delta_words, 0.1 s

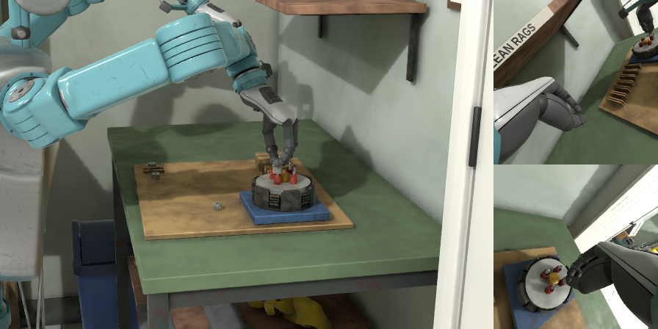R 63 439 1478, 0 100 0, 68 0 -73, 0, tips 16 41 123, 23 55 125, 7 54 124. L -37 326 1902, 17 98 -5, -95 18 27, 1, tips 16 -35 124, 16 -59 125, 7 -43 74. Base. Camera 561, 0 29 96, 100 -1 0

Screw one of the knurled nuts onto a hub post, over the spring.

R ccw 28 open 3t499496501i500502500m500501500 L right 0 open 1t500501500i500500500m500500500 B500500500
